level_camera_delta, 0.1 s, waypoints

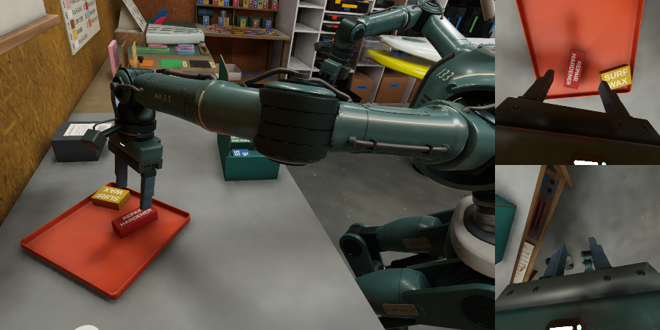R 278 311 934, -15 98 8, 60 3 80, 40. L -195 378 454, -11 98 -14, -74 1 67, 80. Base. Camera 460, 5 54 84, 100 -9 0

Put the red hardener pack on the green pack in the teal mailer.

R500500500 L500500499500501500494 B500500500
